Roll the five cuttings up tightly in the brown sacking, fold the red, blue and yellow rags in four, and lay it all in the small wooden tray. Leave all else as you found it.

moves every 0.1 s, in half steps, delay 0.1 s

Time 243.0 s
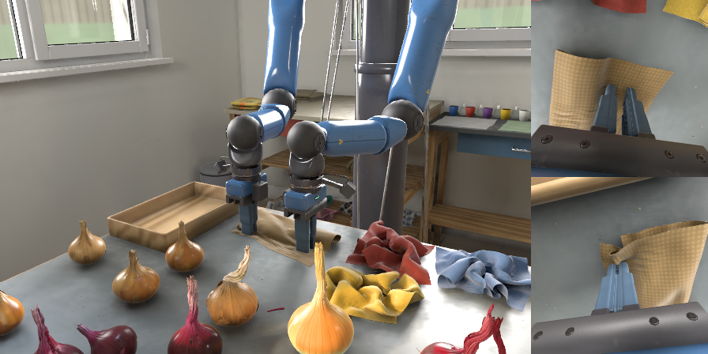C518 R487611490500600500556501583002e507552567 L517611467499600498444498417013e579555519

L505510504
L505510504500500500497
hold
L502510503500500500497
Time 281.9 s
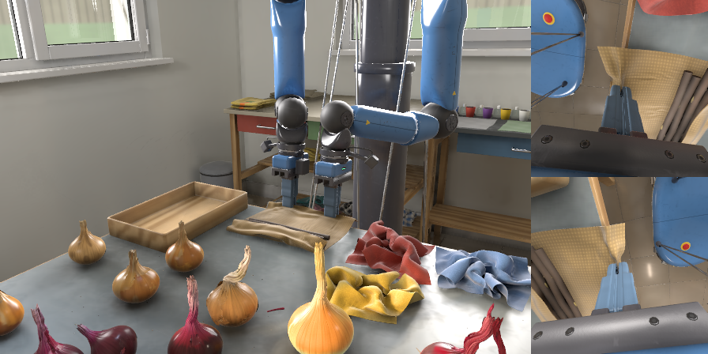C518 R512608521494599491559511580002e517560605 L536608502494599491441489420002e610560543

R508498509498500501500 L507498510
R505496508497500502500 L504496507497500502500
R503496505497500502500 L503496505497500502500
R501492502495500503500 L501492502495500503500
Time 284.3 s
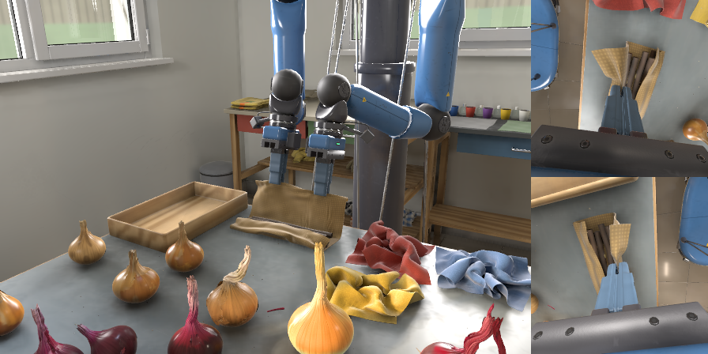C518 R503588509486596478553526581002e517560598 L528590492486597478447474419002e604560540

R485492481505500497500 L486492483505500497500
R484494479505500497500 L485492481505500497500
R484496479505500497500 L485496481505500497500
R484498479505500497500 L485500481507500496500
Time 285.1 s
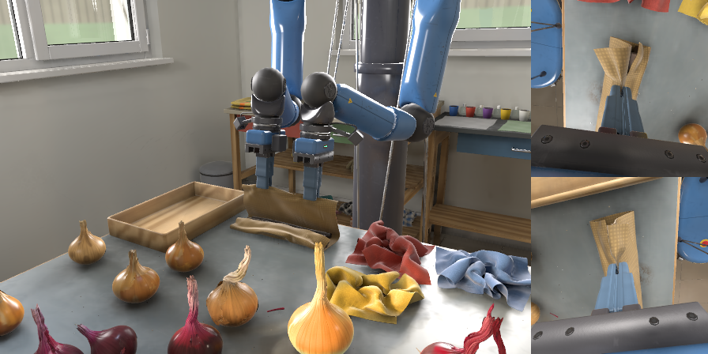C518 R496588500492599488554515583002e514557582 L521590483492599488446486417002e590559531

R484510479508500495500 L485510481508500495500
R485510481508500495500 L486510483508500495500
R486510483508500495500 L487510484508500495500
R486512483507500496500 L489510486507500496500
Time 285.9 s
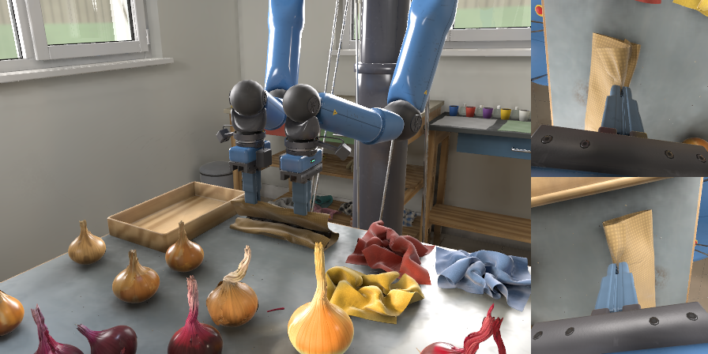C518 R489593492500600500555500584002e508552568 L516595476500600500445500417002e579555522

R491520489507500496500 L492518488508500495500
R493520490507500496500 L493518490507500496500
R495518492508500495500 L494516494507500496500
R494518494507500496500 L495516496507500496500
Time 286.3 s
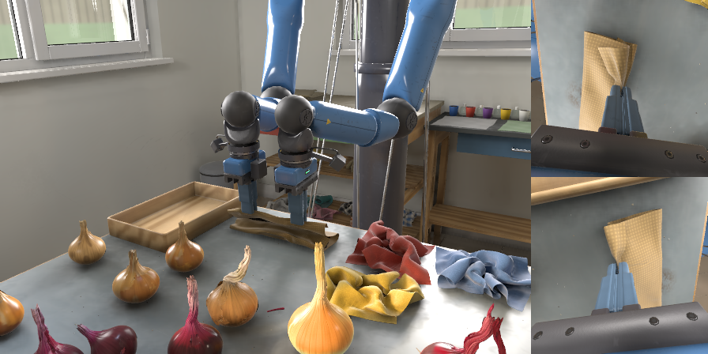C518 R488598489504600506555493584002e506549563 L514599474504600506445508417002e575553518

R494518494505500497500 L496516493505500497500
R496518493505500497500 L497518495505500497500
R497518495505500497500 L498516497505498497500
R498520497503500498500 L498516497504498495500
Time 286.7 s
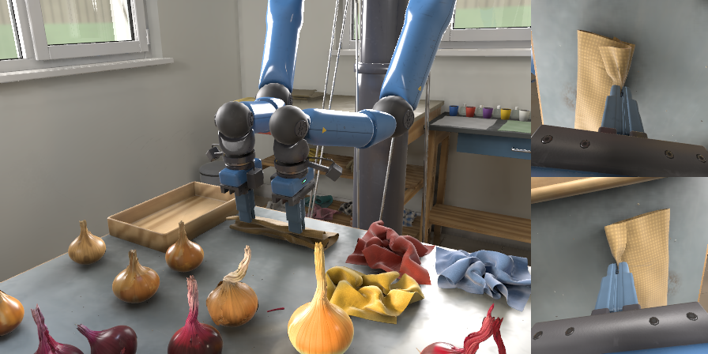C518 R486602488507599511554487583002e504547559 L513603473507599511445513417002e572551516

R499518498503500498500 L499516498502500496500
R498512501 L499510498
hold
hold
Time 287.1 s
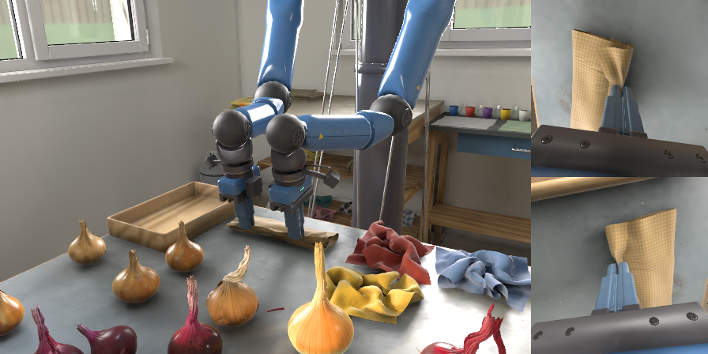C518 R486606487508599513554485583002e503545557 L513606472509599513446515417002e571550514

hold
R500498500502500499500 L501500502502500499500
hold
hold
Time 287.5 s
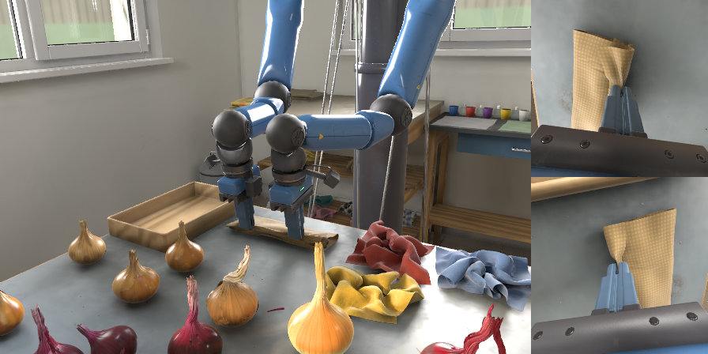C518 R486606487509599513554484583002e503545556 L513606472509599513446516417002e571550514

R500500500500500500510 L500500500500500500510
hold
L500498500
R500498500
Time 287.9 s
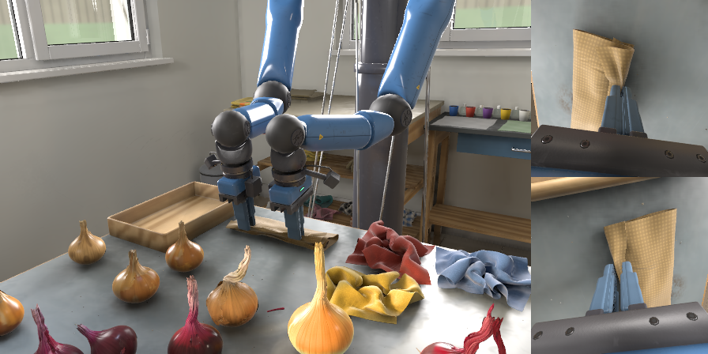C518 R486606487509599513554484583012e503545556 L513606472509599513446516417002e571550514

hold
hold
R500500500500500500512 L500500500500500500512
R500498500 L500498500
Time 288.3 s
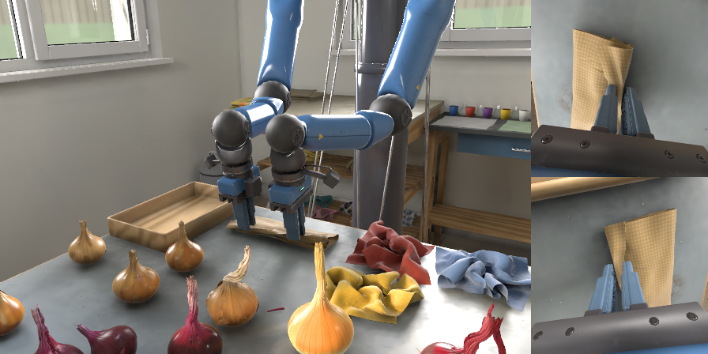C518 R486606487509599513554484583019e503545556 L513606472509599513446516417019e570550514

R500498500500500500512 L500496500500500500512
R500496500
R500496500 L499496498
R500494500 L499494498
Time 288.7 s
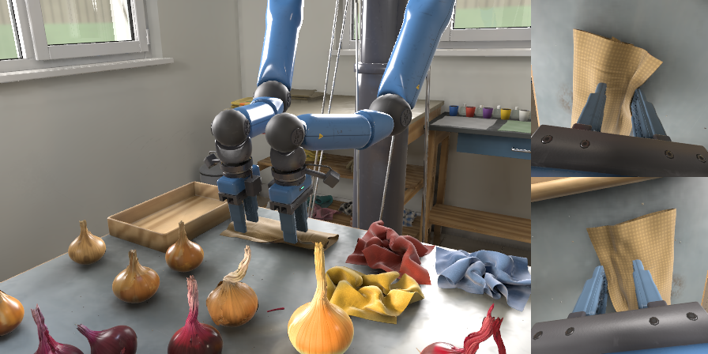C518 R486605487509599513554484583036e503545556 L513605472509599513446516417036e570550514

R499492498498500501500 L501492497
R497490499 L501490497498500501500
R498488501 L500486496
R497482499 L500482496
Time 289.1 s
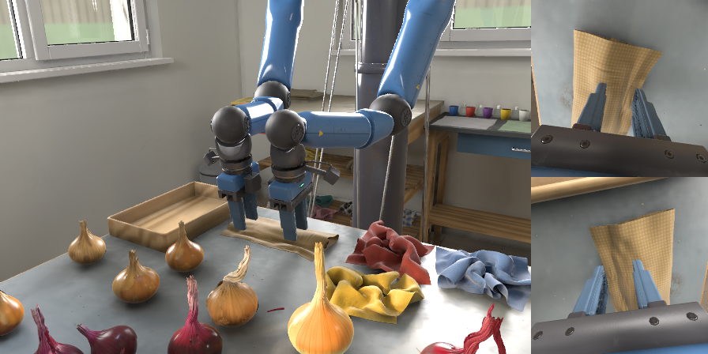C518 R486603487508599513554485583036e503545556 L513604471508599513446515417036e570550513

R496480498498500501500 L500480496498500501500
R494480499 L500478496
R496478500 L500478496
R497484499 L500484496
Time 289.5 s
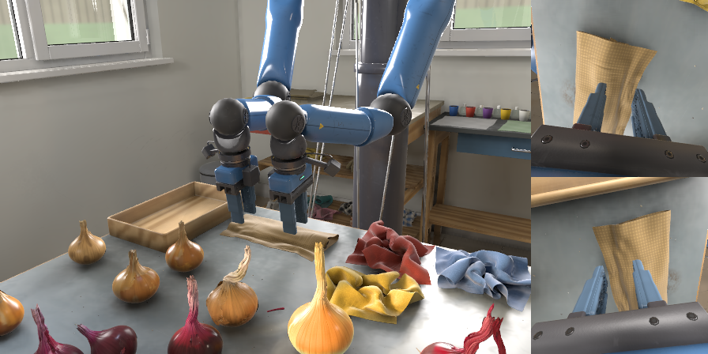C518 R485599487508599512554486583036e503545556 L512599470508599512446514417036e570550513

hold
hold
hold
R498510501502500499494 L499510498502500499494
R497518502503500498500 L500518496503500498500
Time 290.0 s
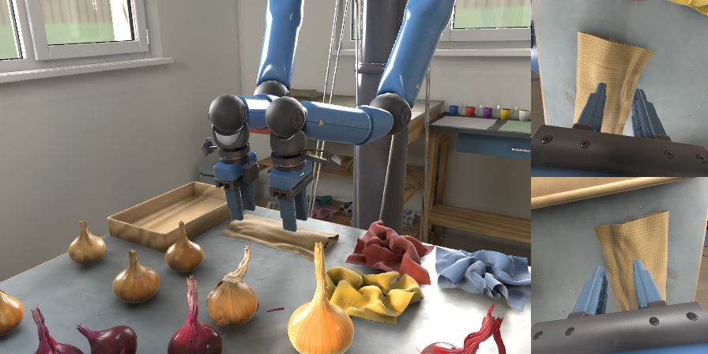C518 R484598487508599512554486583036e503545556 L512598470508599512446514417036e570549512

R496520500503500498500 L500520493503500498500
R497520499503500498500 L500520493503500498500
R497520499503500498494 L498520494505500497494
R498518501505500497500 L500518496505500497500
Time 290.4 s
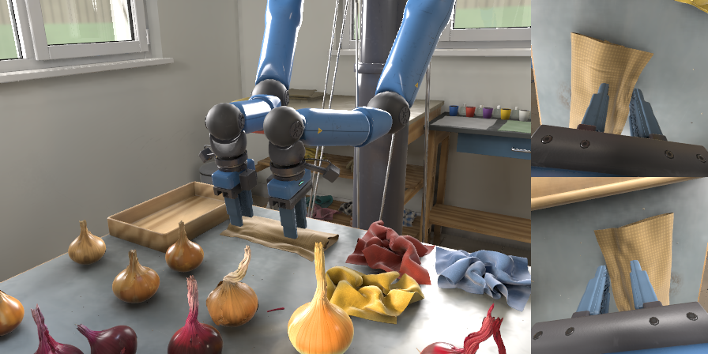C518 R484602487509598515554483582030e502543554 L512602468510598515446517417030e568548511

R498516501505500497494 L501516497503500498494
R500516500503500498500 L501516497503500498500
R500516500502500499494 L499516498503500498494
R500516500502500499500 L500516500
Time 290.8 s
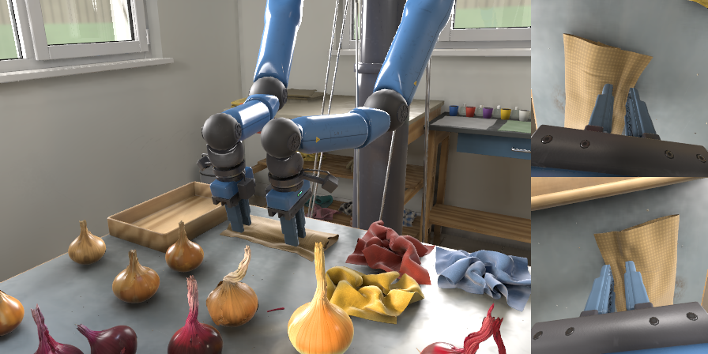C518 R483606487512598518554479582018e500541552 L512606467512598518447522418020e566546508

R500516500502500499496 L501516502500500500495
R500514500 L501516502
R500514500 L500514500502500499500
R501512502502500499497 L500510500502500499497
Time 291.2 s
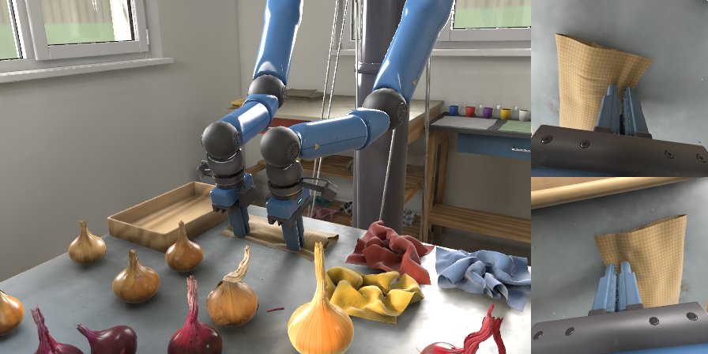C518 R483610487512597519553477581007e500540551 L512610468513597519447523418009e566546508

R501510502 L500510500
R500510500502500499510 L500510500502500499509
hold
R499510498502500499514 L499510498502500499513
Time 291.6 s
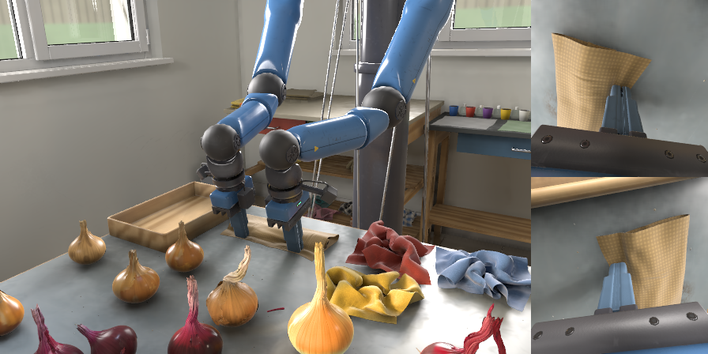C518 R483611487513597520553477581000e499539549 L512611467513597520447524419001e565545507

L499508498
R496512498500500500506 L498510497500500500513
R496512498498500501500 L498512497498500501500
R496514498497500502505 L498512497497500502505
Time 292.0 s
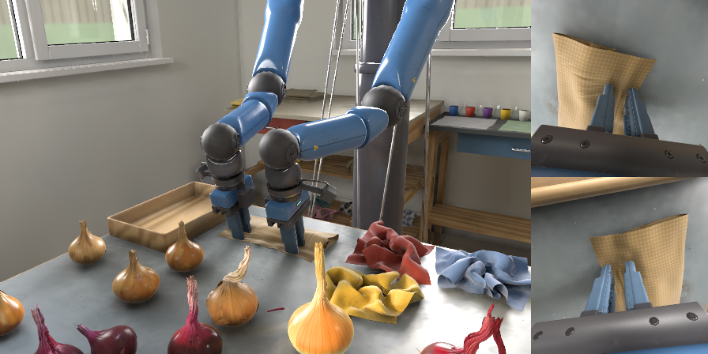C518 R483610486513597520553477581018e499538549 L512610467513597520447523419018e564544507

R496512498495500503500 L498512497495500503500
R496512498495500503505 L498512497495500503504
R496512498495500503500 L498512497497500502500
R496512498497500502504 L500512496497500502504
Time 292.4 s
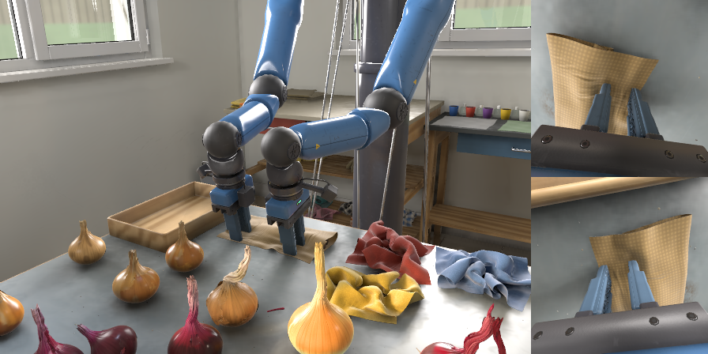C518 R482610485510598515554482582026e500541551 L511610467510598516446519418025e566546508

R496512498497500502500 L500510496497500502500
R495512496497500502505 L500510496498500501504
L497510495498500501500
R496512498499500503505 L497510495498500501504
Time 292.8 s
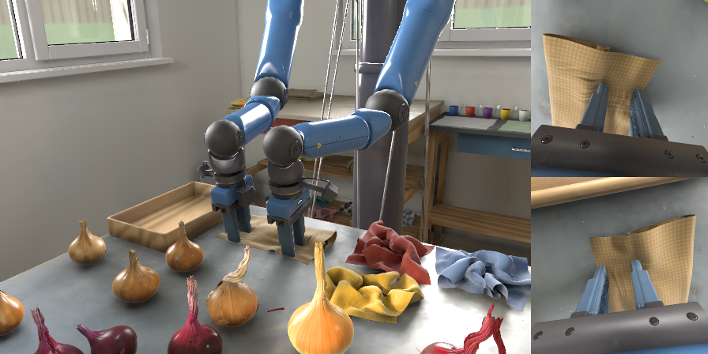C518 R482610485508599511554486583032e501542553 L511610466508599513446515417032e567547509

R496512498 L498510497498500501500
R497510499500500500504 L501510497498500501504
R496510498498500501500 L500510496
R496510498498500501504 L500510496500500500504
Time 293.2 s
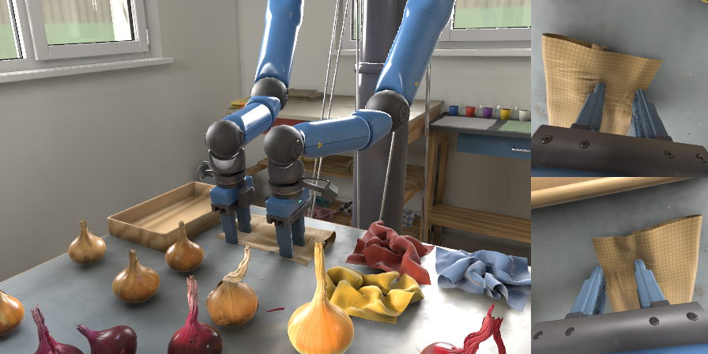C518 R481611484506599510554488583040e501542553 L510611465506599510446512417039e568548510

R496510498 L498510497
R496510498500502500505 L498510497500500500504
L498510497
R496508498500500500500 L498510497500500500500
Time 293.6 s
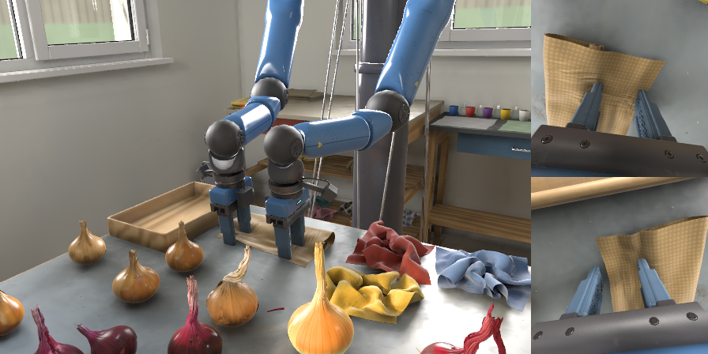C518 R481611483506599508554490583048e501543554 L510611465505599509446511417045e568548510

hold
R496508498500500500500
hold
hold
